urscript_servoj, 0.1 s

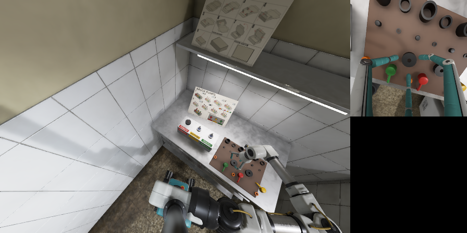R joints 67 83 -81 108 -98 77 -33, 394 -403 65, 0 0 -100, -51 -86 0, 68, tips 0 -40 200, 35 20 200, -35 20 200. Torso joints 433. Base. Camera 46 10 1094, 51 17 -84, 31 -95 -1
servoj([1.1657, 1.4407, -1.4193, 1.8871, -1.7122, 1.3478, -0.5751])
rq_move(156)
set_thumb([0.000, -0.040, 0.200])
set_index([0.035, 0.020, 0.200])
set_middle([-0.035, 0.020, 0.200])
set_torso([0.433])
set_base([0.000, 0.000, 0.0000])

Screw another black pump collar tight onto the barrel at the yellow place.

servoj([1.1317, 1.4314, -1.4366, 1.8728, -1.7335, 1.2925, -0.5737])
set_index([0.035, 0.020, 0.199])
